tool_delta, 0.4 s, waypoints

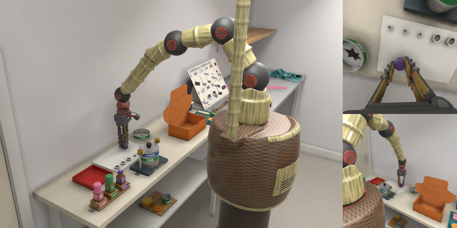R -241 875 1606, 0 100 0, -30 0 -95, 29. Base. Camera 913, 1 40 92, 100 -1 0

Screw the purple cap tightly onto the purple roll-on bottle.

R499501487500499499471 B500500500
